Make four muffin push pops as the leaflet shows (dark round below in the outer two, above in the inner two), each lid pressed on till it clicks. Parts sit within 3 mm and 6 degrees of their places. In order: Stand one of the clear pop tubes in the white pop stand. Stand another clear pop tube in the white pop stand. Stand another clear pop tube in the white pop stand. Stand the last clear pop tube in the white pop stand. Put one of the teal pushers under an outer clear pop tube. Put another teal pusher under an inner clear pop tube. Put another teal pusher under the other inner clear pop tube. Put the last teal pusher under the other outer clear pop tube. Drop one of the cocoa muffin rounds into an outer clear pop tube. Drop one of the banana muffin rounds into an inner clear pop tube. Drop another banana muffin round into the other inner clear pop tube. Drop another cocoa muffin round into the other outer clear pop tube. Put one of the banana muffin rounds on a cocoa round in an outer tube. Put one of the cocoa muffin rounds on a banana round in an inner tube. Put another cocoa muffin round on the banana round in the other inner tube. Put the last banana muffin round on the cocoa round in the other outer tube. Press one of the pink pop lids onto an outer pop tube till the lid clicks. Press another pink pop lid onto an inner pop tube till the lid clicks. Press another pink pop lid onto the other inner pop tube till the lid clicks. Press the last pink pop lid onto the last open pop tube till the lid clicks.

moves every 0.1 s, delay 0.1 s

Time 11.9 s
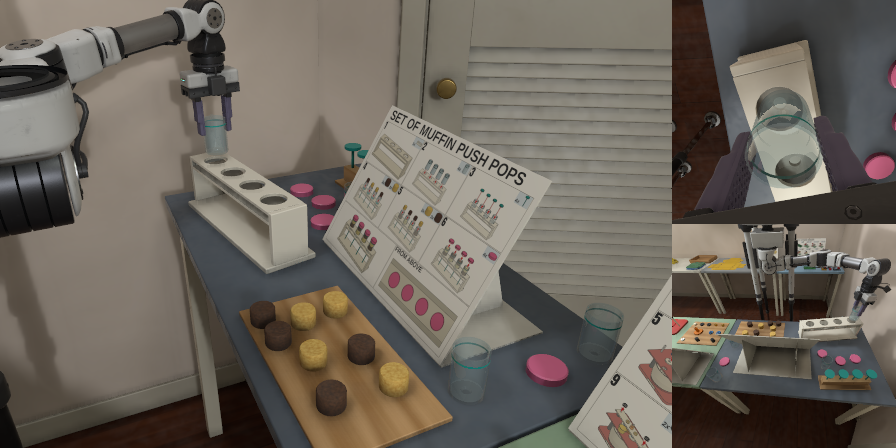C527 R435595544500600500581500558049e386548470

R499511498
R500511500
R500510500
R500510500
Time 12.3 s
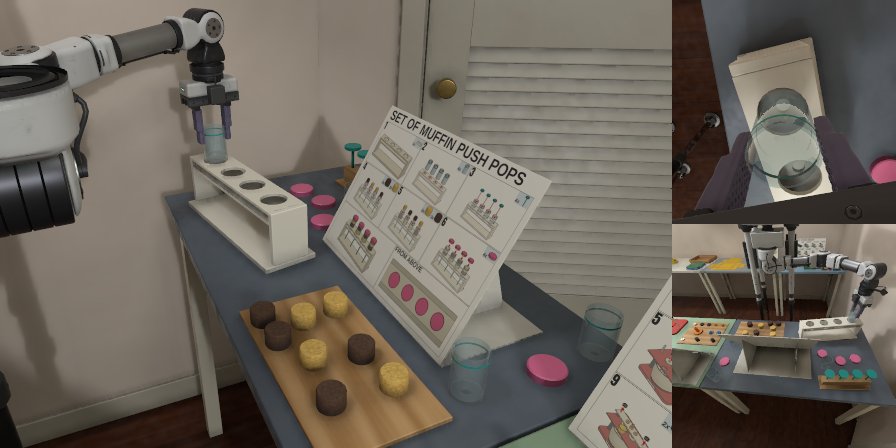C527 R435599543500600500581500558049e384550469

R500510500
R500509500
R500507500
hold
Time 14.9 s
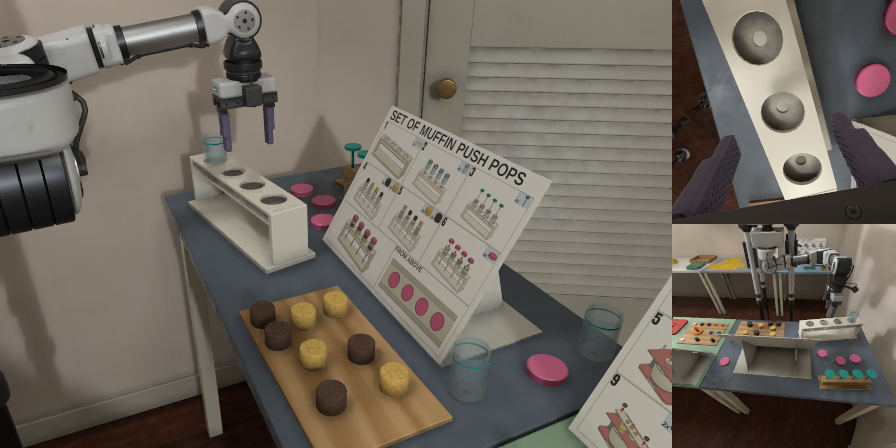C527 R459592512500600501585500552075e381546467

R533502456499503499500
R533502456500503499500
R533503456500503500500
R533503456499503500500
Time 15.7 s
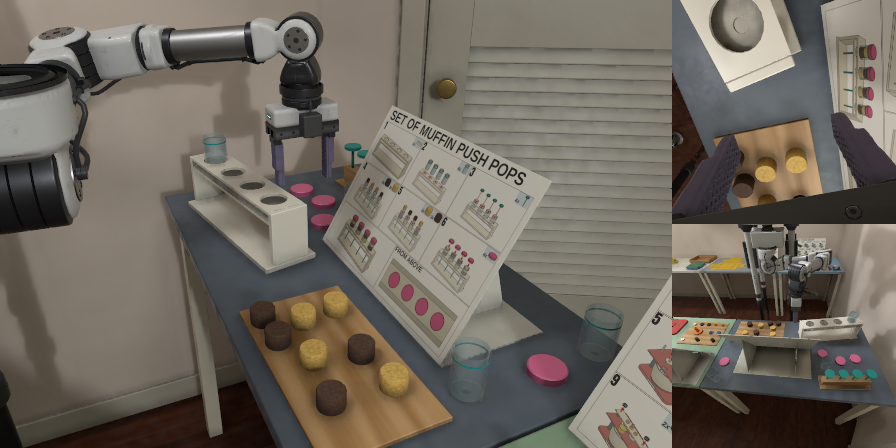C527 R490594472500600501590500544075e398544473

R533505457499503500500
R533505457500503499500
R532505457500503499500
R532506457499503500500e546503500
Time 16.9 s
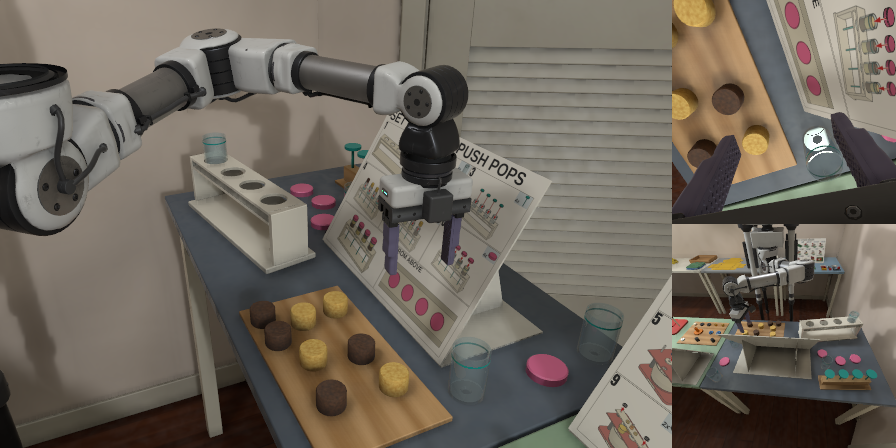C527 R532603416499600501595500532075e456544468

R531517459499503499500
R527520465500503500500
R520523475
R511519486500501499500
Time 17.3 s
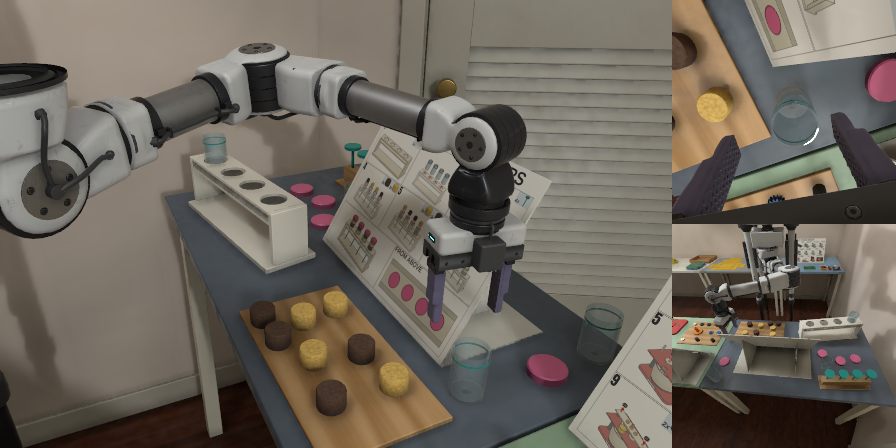C527 R545611400499600500596501528075e474547458

R504509494
hold
hold
hold
hold
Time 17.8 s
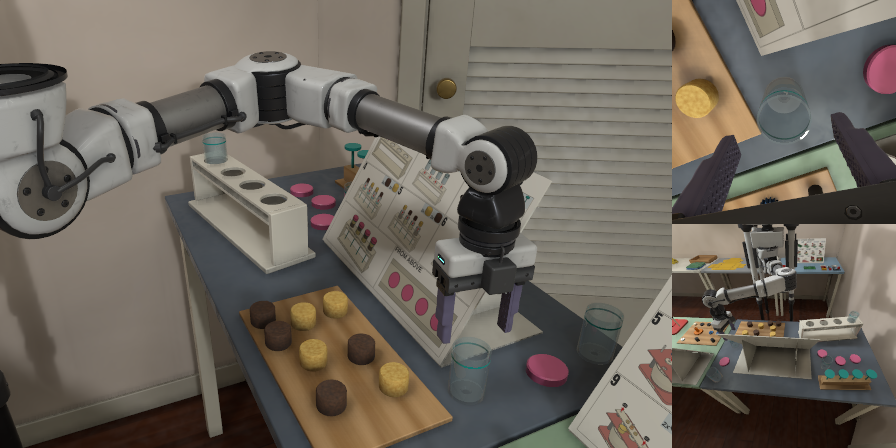C527 R547615397500600500596500527075e478550455

R500514501
R501529501
R501534500e503521501
R500529500
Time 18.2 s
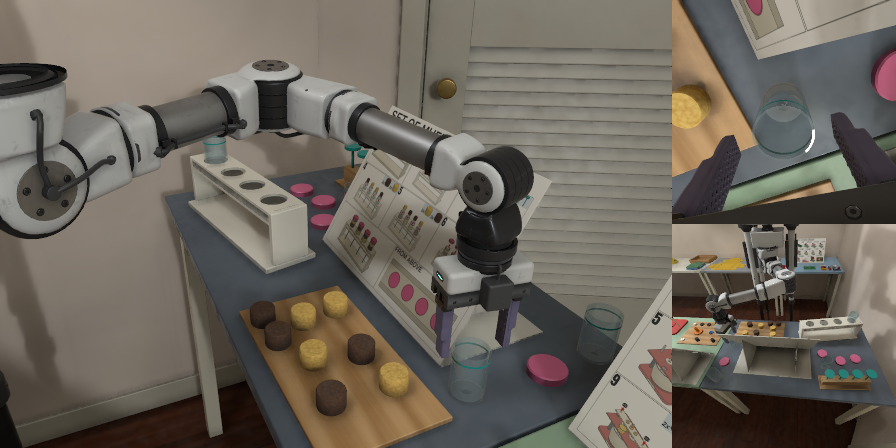C527 R547623398500600500596500527075e478553456

R500517500
hold
hold
R500500500500500500460
R500500500500500500460
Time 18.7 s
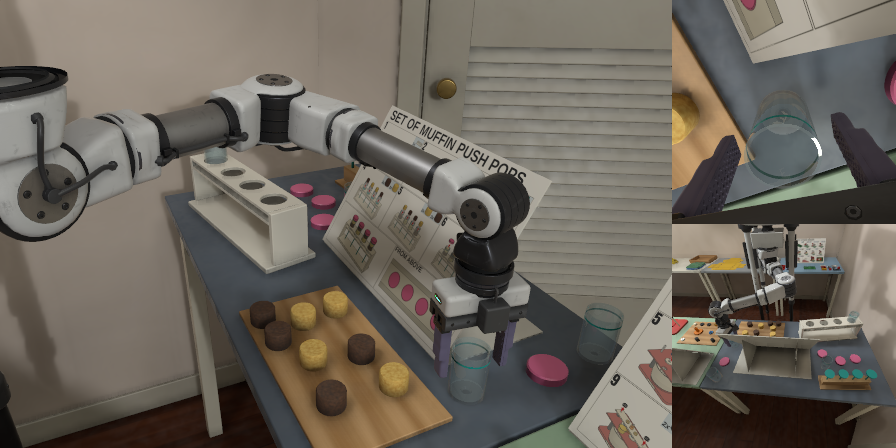C527 R547629397500600500596500527075e479558455

R500500500500500500460
R500500500500500500460
R500500500500500500460
R500500500500500500490
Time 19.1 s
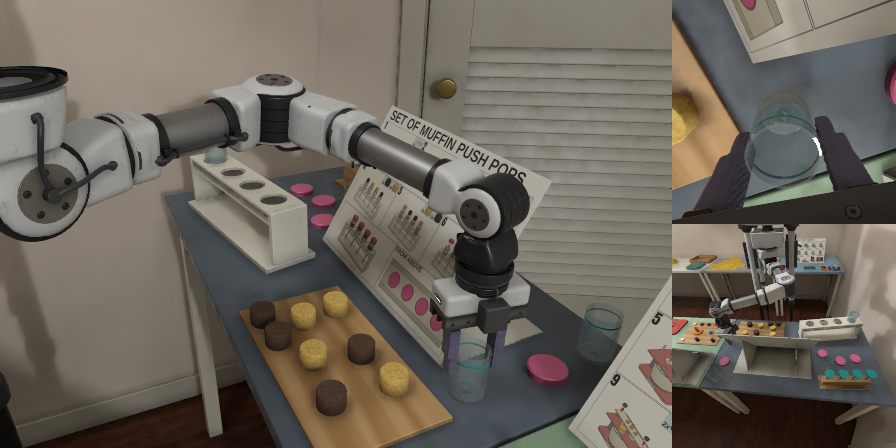C527 R547629397500600500596500527049e479558455

R500497500500500500490
R500485500500500500490
R499470501
R495458507500499500500
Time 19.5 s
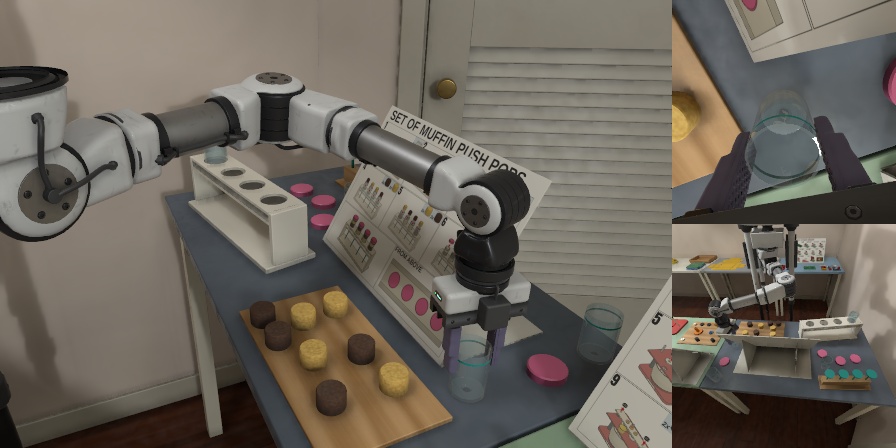C527 R547628397500600500596500527049e479557455

R490453514500498500500
R482458524500497500500
R476465532500497501500
R471473537500497501500
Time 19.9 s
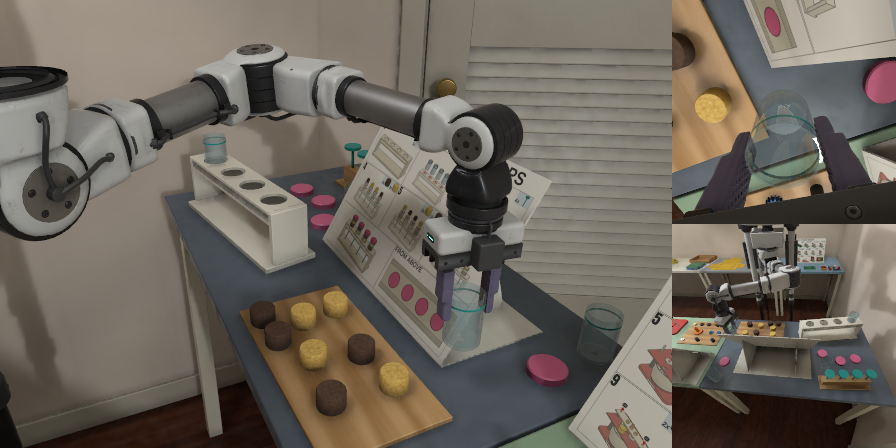C527 R542608403501600500595499530049e472547460

R469478540500497501500
R469483542500497500500
R468486543500497500500
R467489544500496501500
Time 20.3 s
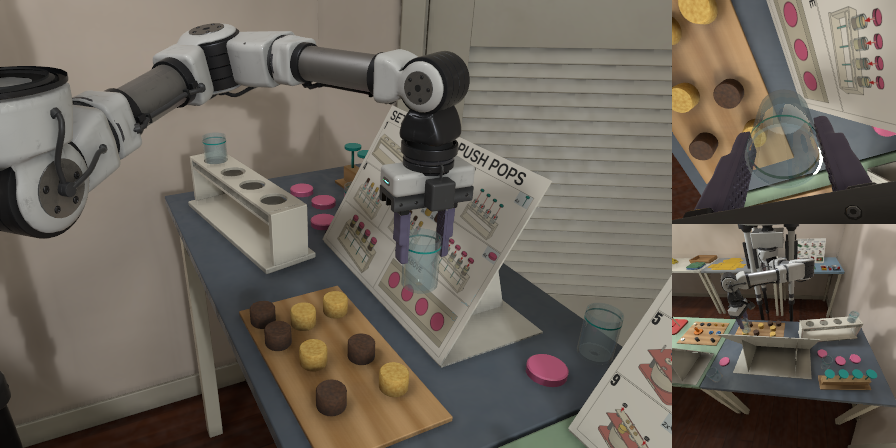C527 R529598420501600500594499534049e453542469

R467490544500496501500
R467492544500497501500
R468493544500497500500
R467494543500497500500
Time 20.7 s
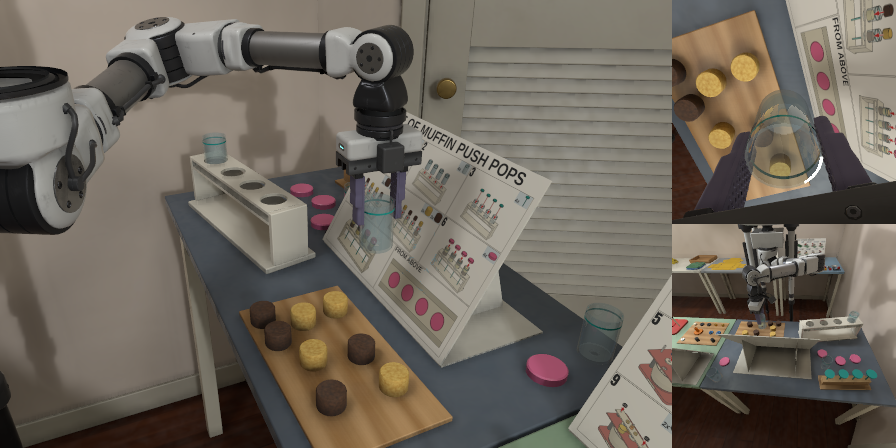C527 R515593439500600500592500539049e432541474

R467495544500497500500e456505502
R467496544501497501500e459505500
R467497544501496501500
R467498545500496500500
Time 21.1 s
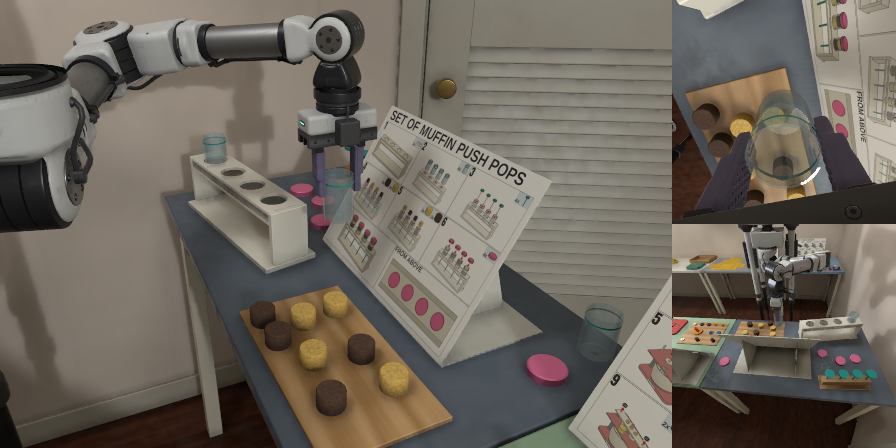C527 R501591458500600500590500543049e413542475

R467498545500497500500
R467499544500497500500
R467499544501497500500
R467500545501497500500
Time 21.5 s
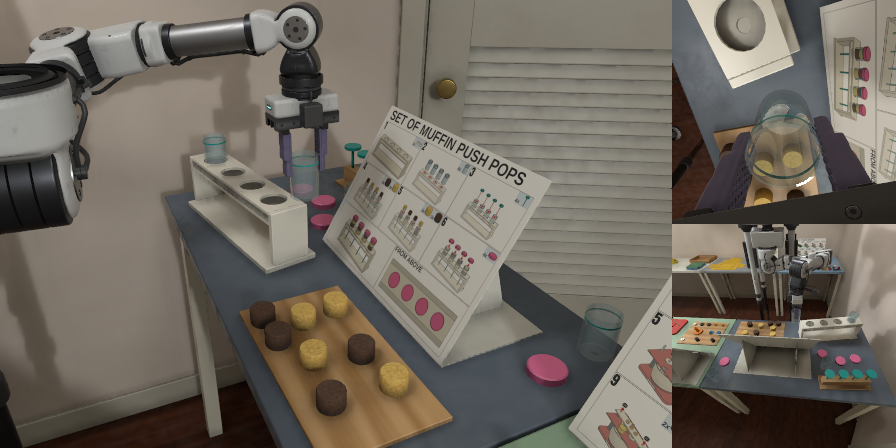C527 R486590477500600500588500547049e397544473

R467501544500497501500
R467501544500496501500
R467502544501496500500
R466503544501497500500
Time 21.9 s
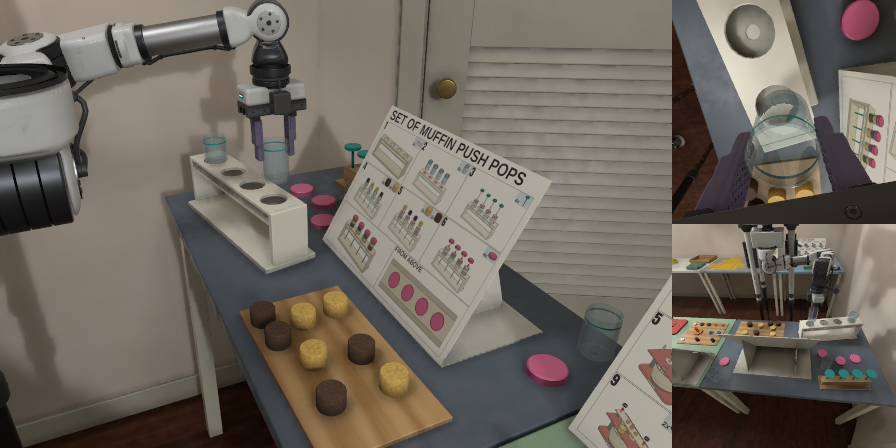C527 R472590496500600499586500552049e387546470

R467503545500497500500
R467504545500497500500
R468505543501497500500
R473506536501497500500
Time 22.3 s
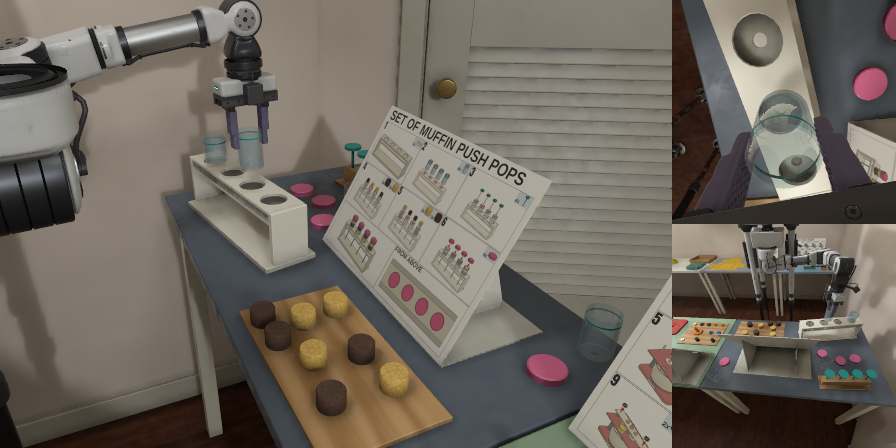C527 R459591513500600499583500555049e382547468

R480506528
R489505515501499501500
R496502505
hold
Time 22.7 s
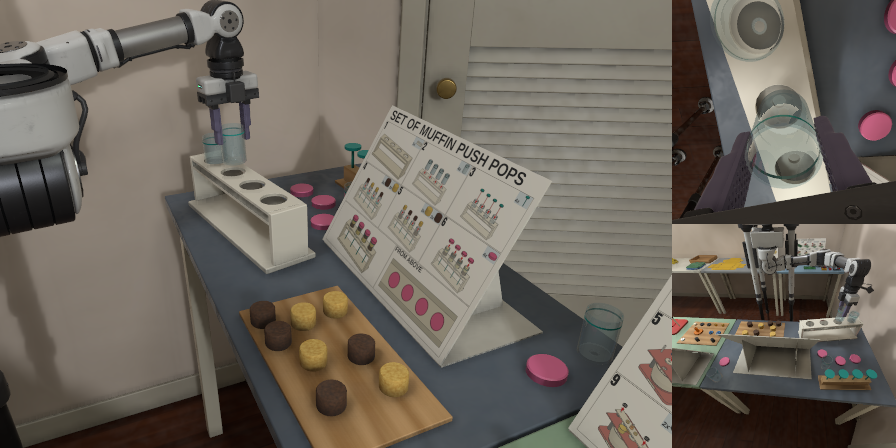C527 R448594527500600500581500558049e381548468

hold
R500503497
R499506495
R499510496
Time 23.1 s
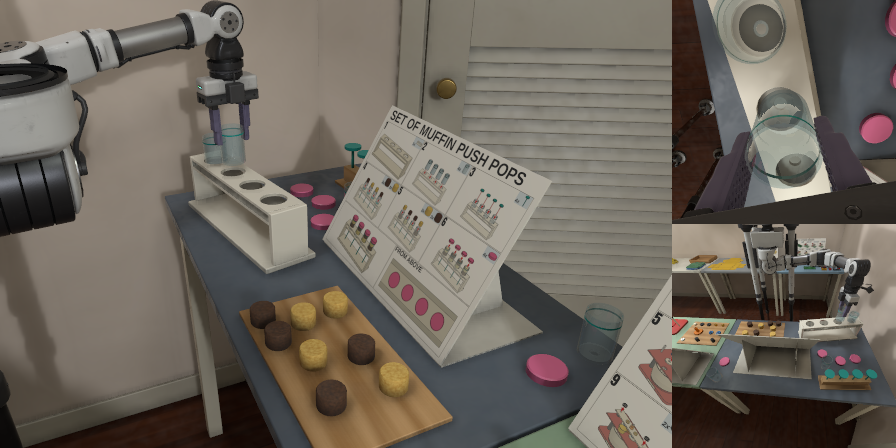C527 R448594527500600500581500558049e381549468

R499511498
R500511500
R500510500
R500510500
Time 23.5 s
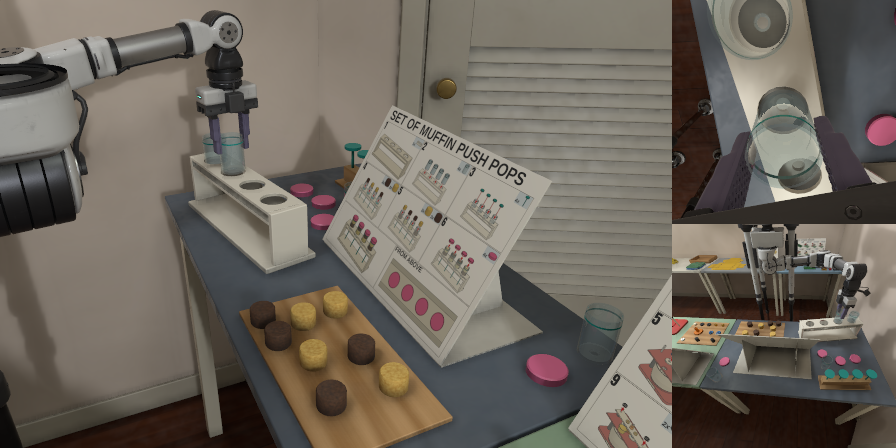C527 R447599526500600500581500558049e380551467

R500510500
R500509500
R500507500
hold
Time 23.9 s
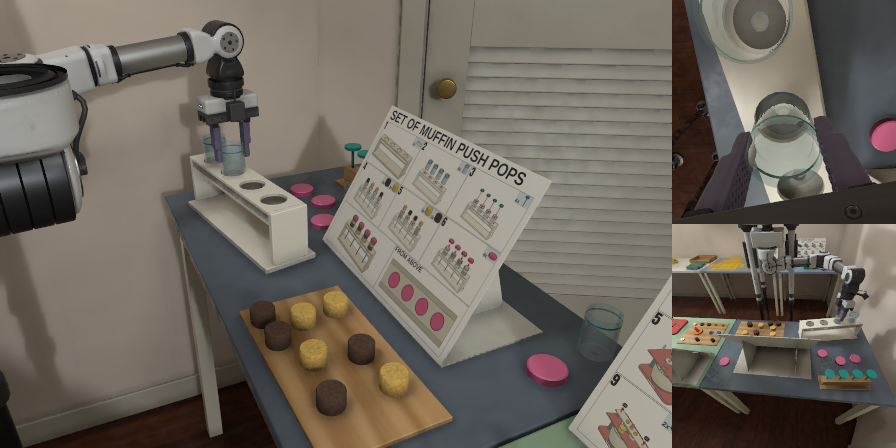C527 R447603526500600500581500558049e379553467

hold
hold
R500500500500500500526
hold
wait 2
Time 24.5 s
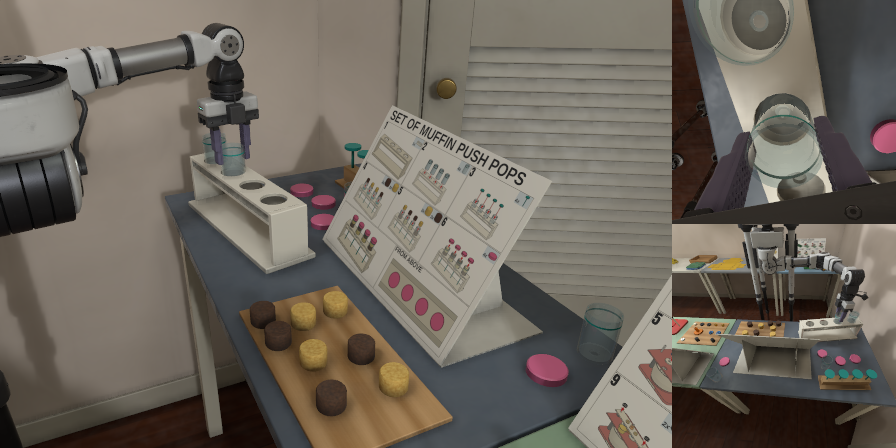C527 R447604526500600500581500558049e379553467

hold
hold
R500493500
R500479500500502500500
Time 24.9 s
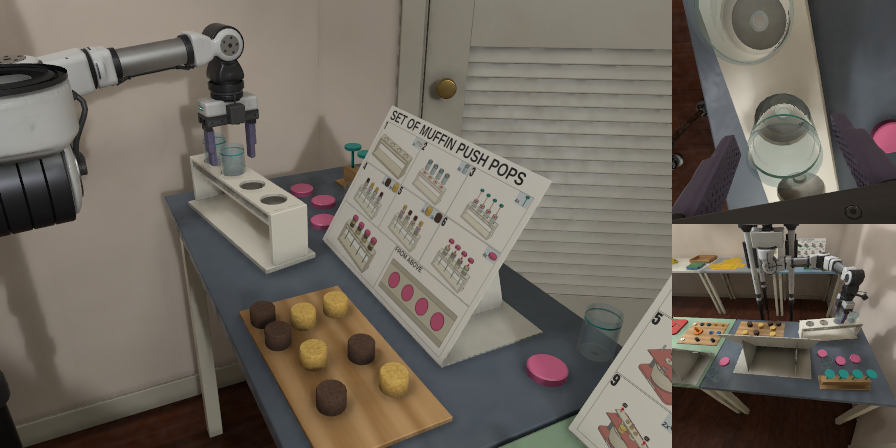C527 R447604526500600500581500558075e379553467

R505465496500504500500
R513456491501506500500
R522456485502508501500
R529461479502509501500e516469502
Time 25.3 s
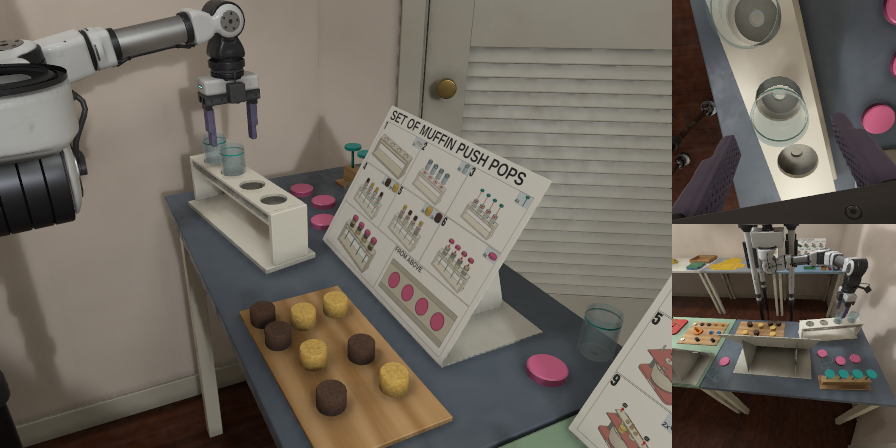C527 R450591524500600501584500554075e381546467

R534467475501509501500e517470501
R537472473501508501500
R539477472501508501508
R541480471501509501500
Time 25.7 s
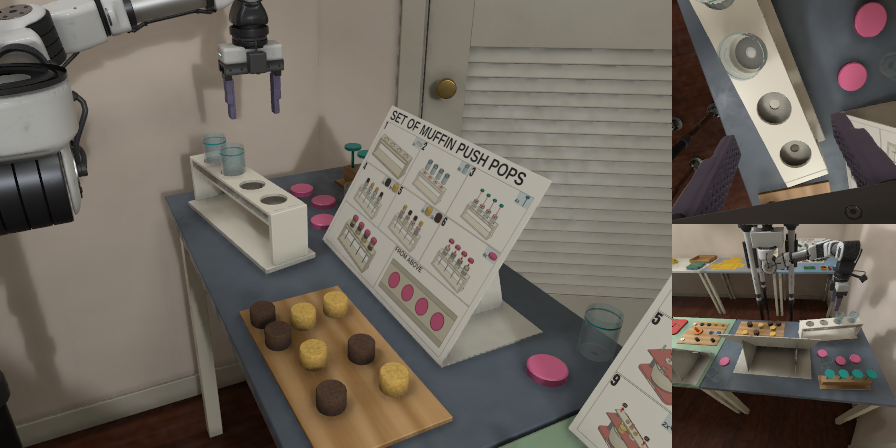C527 R464576514498600504591500543075e388535468

R542482471502509500500
R542485470502509500500
R542487470501508500500
R543488470501508500500
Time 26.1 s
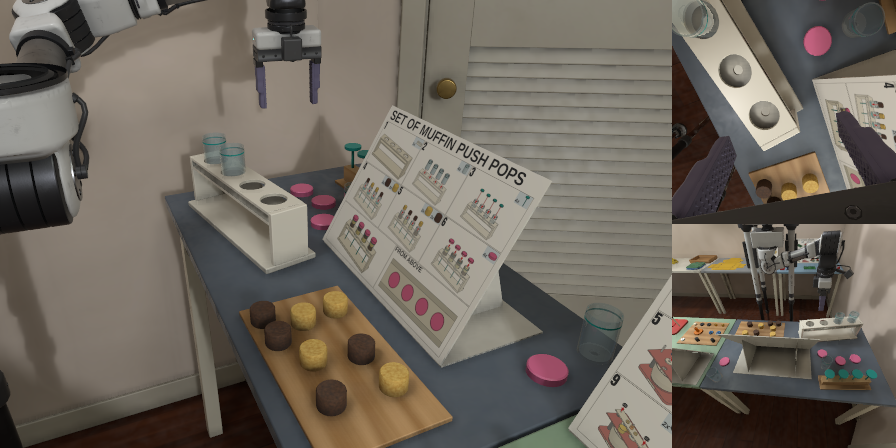C527 R480569503498600506595500532083e399529470

R544490469501508500500
R544492469502509500500
R543493469502509500500
R543494469502508500500
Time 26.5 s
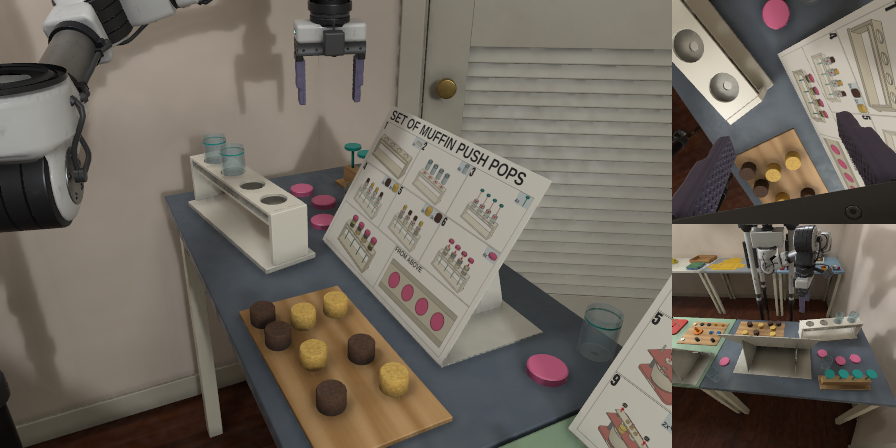C527 R501564488498600509598500518083e415526471

R544495469501508500500
R545495469501509500500
R544497469502509500500
R544498469502509500500
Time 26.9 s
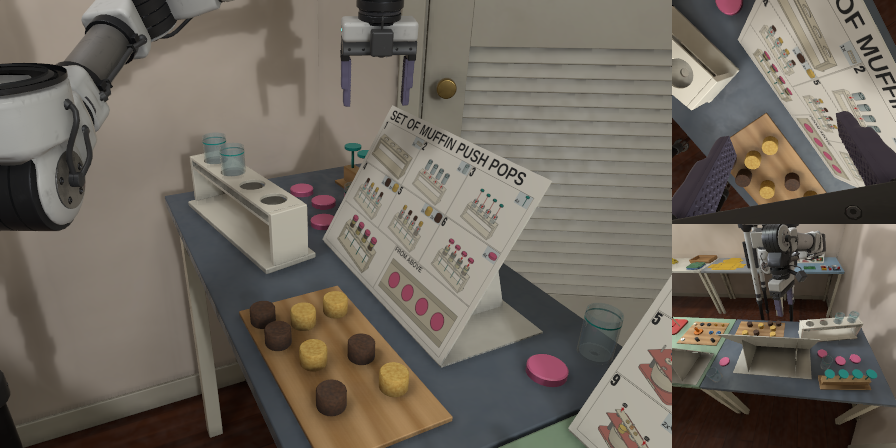C527 R517561477499599511600500507083e432523469

R544498469502508500500
R544499469502508499500
R545501469502509499500
R545502469502509499500
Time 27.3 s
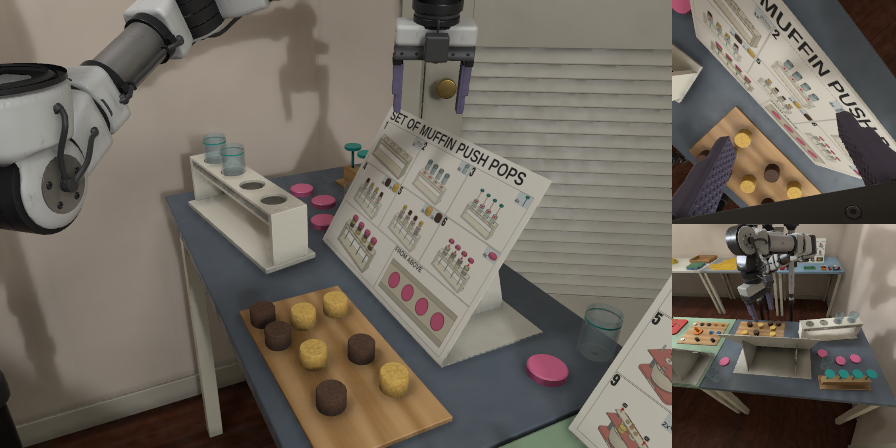C527 R539560462501599514600500493083e451522464

R545503468502508499500
R544503469502508499500
R544504469502509499500
R544506469502509499500
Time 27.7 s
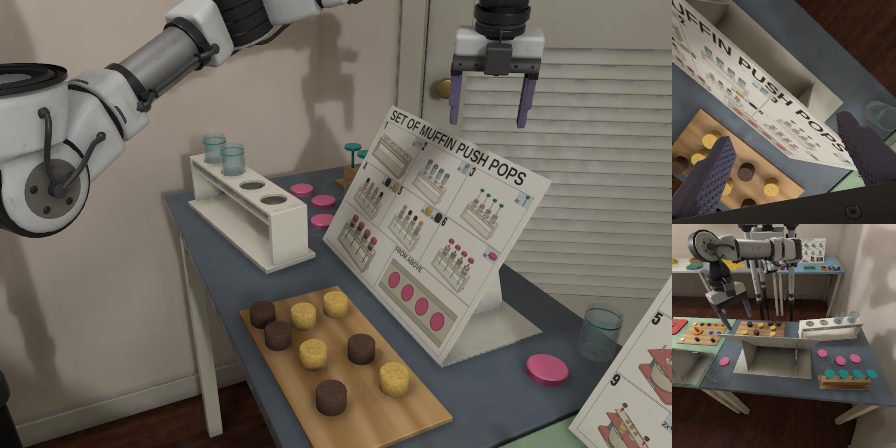C527 R558561448503599517598500480083e470523454

R544508469501509499500
R544510469501508499500
R544513470502508499500
R543515470502509499500
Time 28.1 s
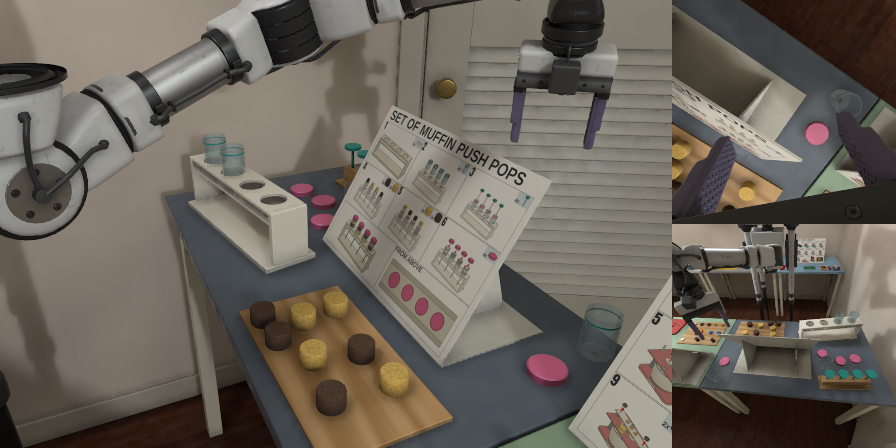C527 R577564435506598518595500468083e487526439

R540521473502509499500
R535527476502508498500
R525535484502506498500
R512544493501503499500
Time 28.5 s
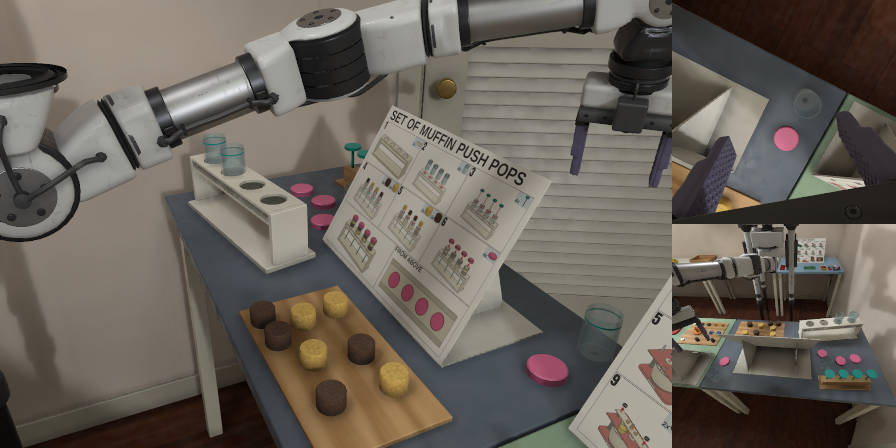C527 R593571424508598519590501457083e501533419

R504551500
R501554501
R500554501
R499554500500501500500
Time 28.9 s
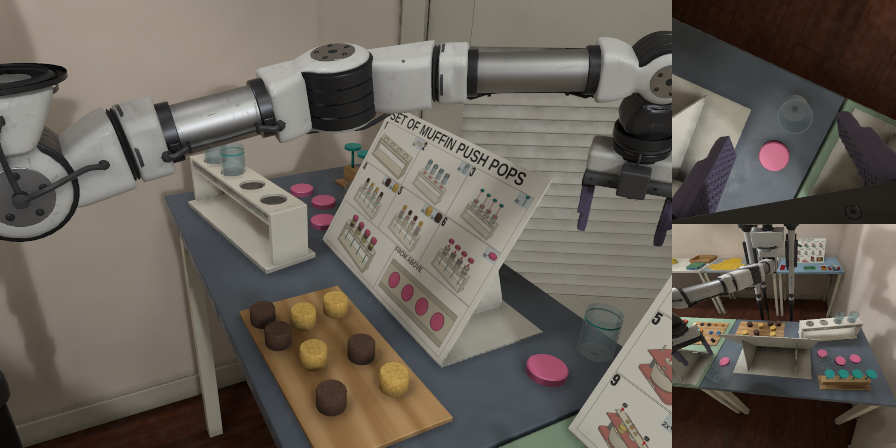C527 R598591421510597520589500454083e502543421

R499549500
R500541500
R500527499
R500511500
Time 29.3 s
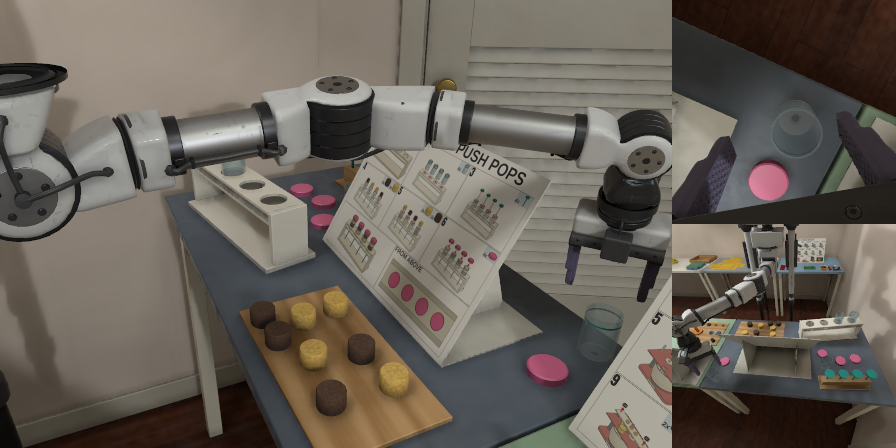C527 R597613421510597520588501453083e502553423

R500502500
hold
hold
R501511496
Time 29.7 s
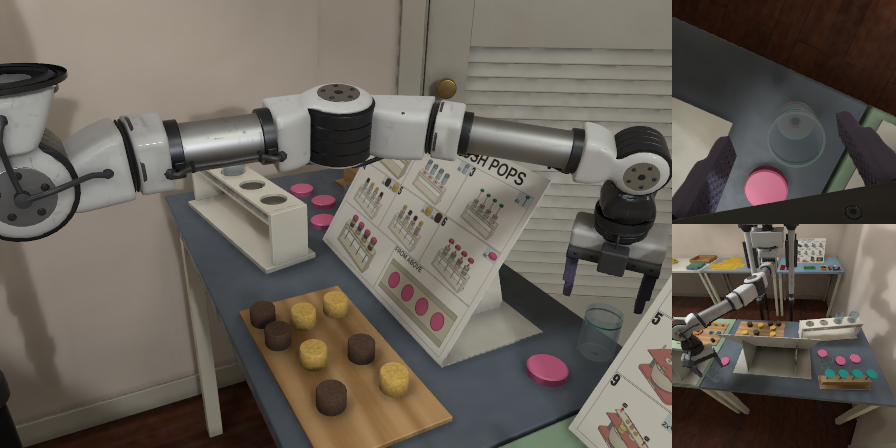C527 R598618421510597520588500453083e502554424

R501521492
R501526492
R501522495
R501513497
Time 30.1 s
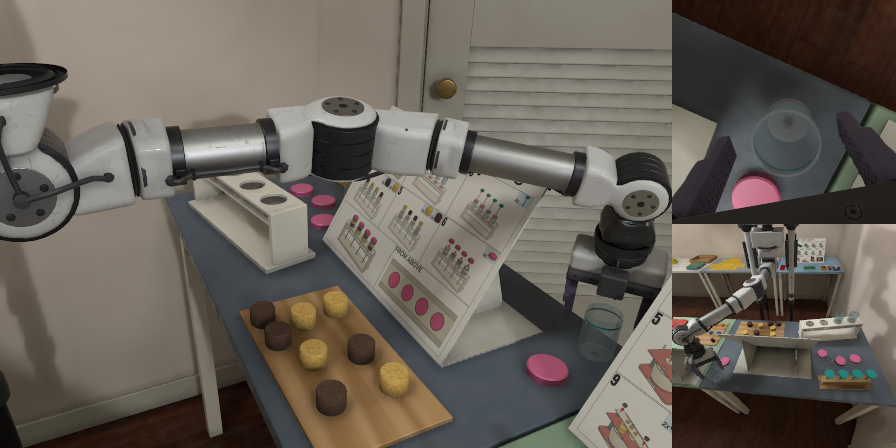C527 R598625419510597520588501453083e503558422

hold
hold
R500500500500500500460
R500500500500500500460
R500500500500500500460
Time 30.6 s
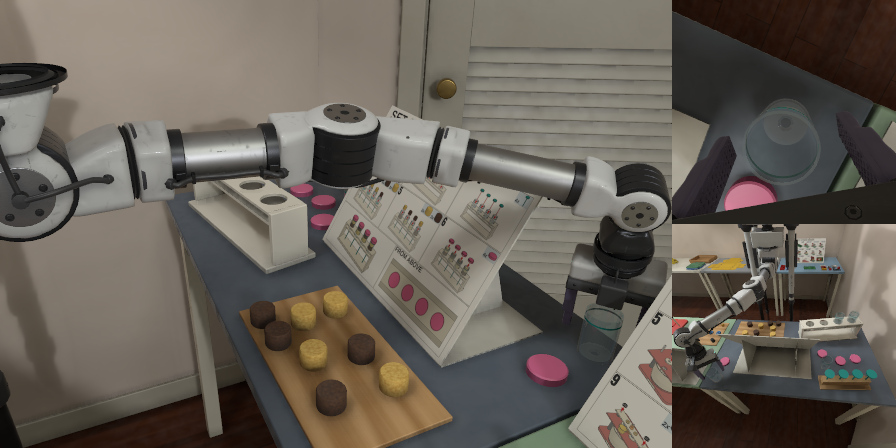C527 R598628418510597520588500453083e504560421

hold
R500500500500500500460
R500500500500500500460
R500500500500500500490
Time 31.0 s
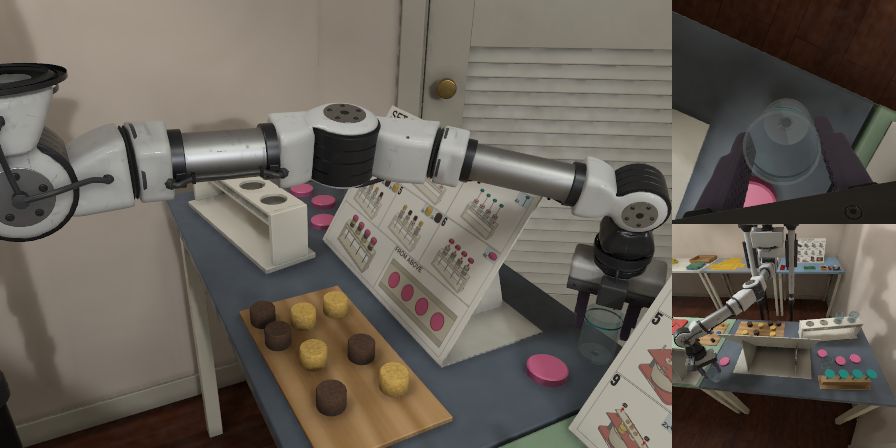C527 R598628418510597520588500453049e504560421

R500500500500500500490
R500498501500500500490
R499485504
R498470508
R498457508
R499451506
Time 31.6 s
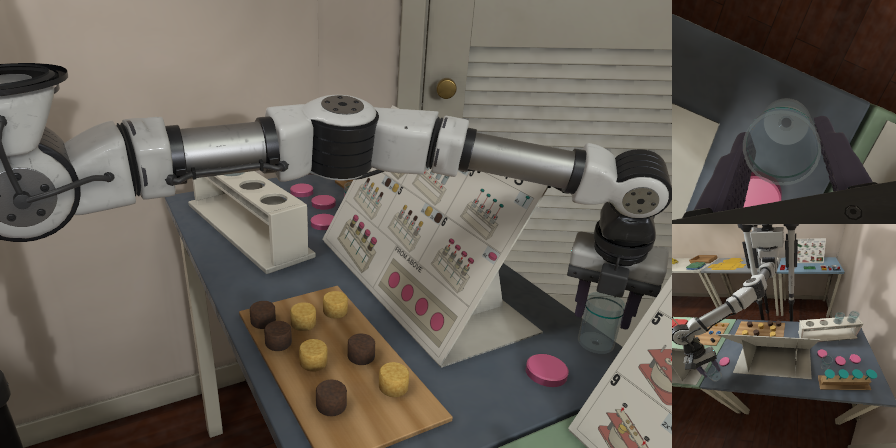C527 R598622420510597520588500453049e503557423

R500447503500500500500
R500444501
R499443500500499500500
R499444500500498500500
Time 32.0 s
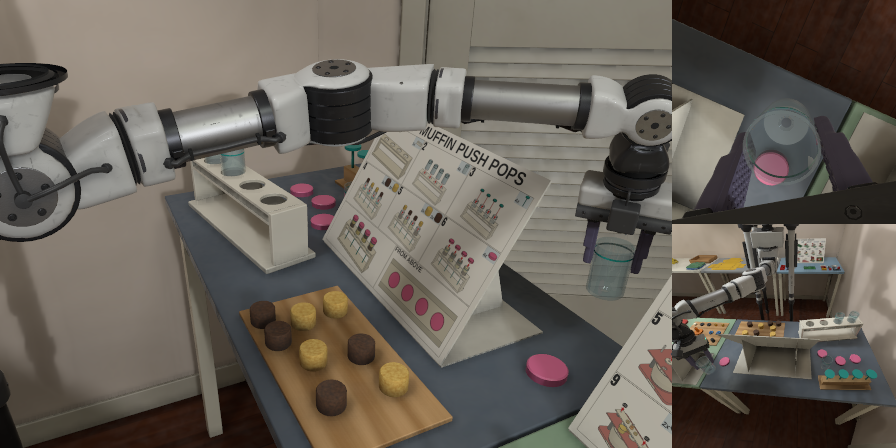C527 R598599421511597520588500453049e502545423

R496446502500495500500
R492448506500492500500
R485452510500491500500
R479456514500491500500
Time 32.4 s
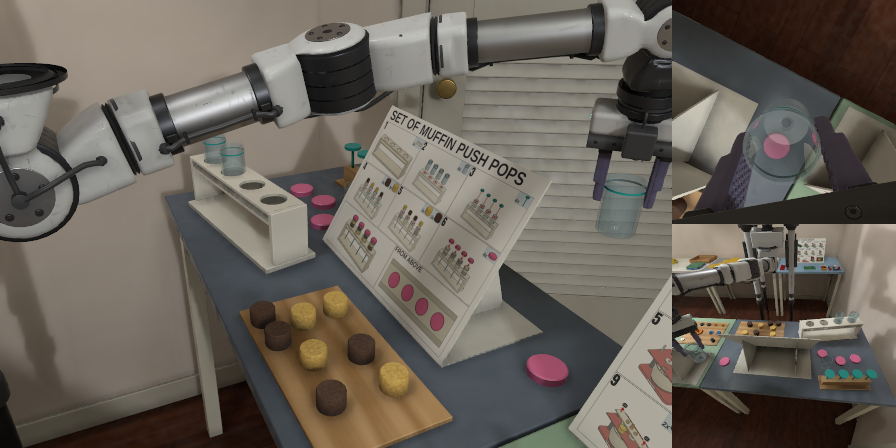C527 R596576422510597520591499459049e501535418

R471463519500491501500
R465470522500491501500
R461477526500491500500
R457483528500491500500
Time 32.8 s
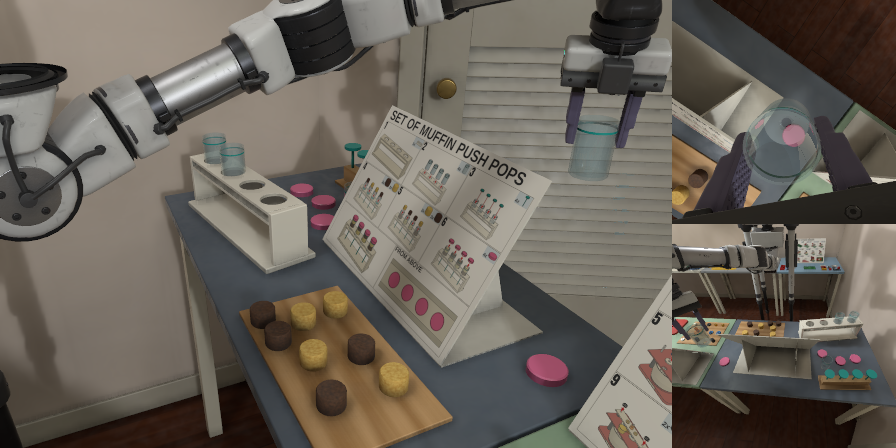C527 R584559430507597522596500472049e493525428

R454490530500491501500
R453495531499491501500
R452499531499490501500
R452503531499490501500
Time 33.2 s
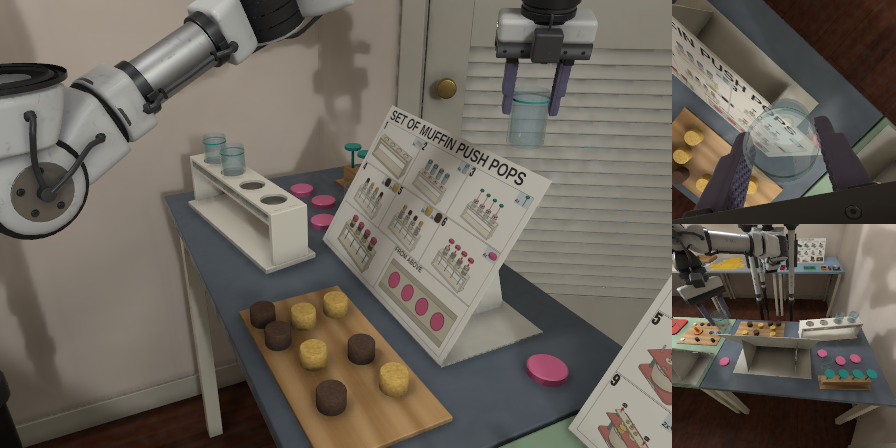C527 R565554442504597523599499485049e477519446

R452507530500490501500
R452509531500491500500
R453510531499491500500
R453512530499490501500
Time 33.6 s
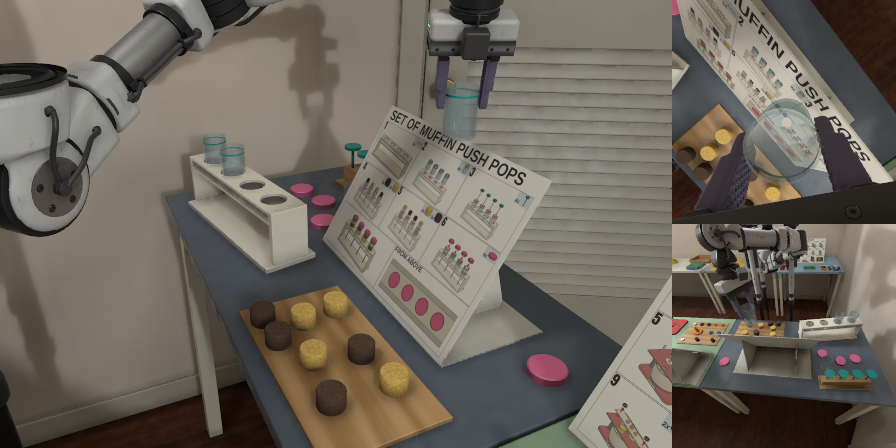C527 R544556455501597523600499499049e457517459

R454514530500490501500
R454515530500490500500
R454516530500490500500
R454517529499491501500
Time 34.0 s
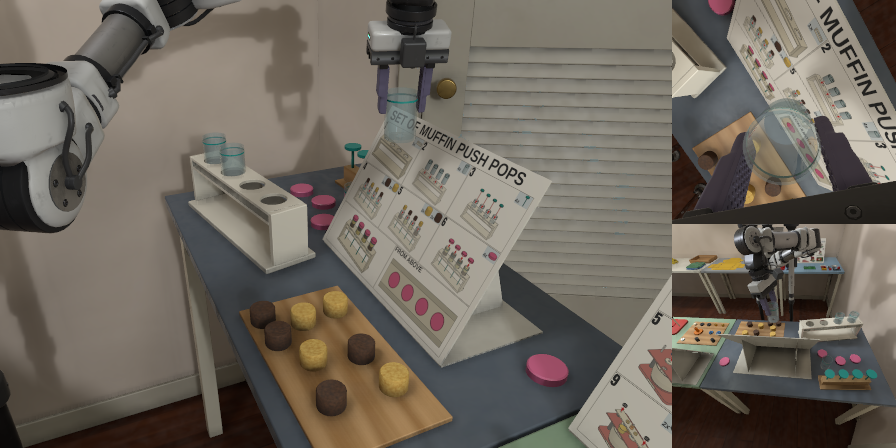C527 R524562468498597523599499514049e437519466

R455517529499491501500
R456518529500491500500
R456519528500490500500
R455520528500490500500
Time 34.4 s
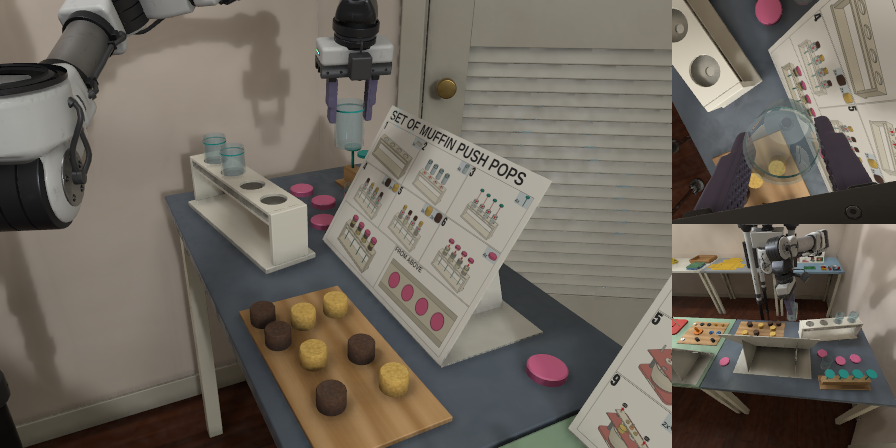C527 R504569480494597522596500527049e418522470

R456521528500491500500
R456522528500491501500
R457523528500490501500
R457523528500490500500
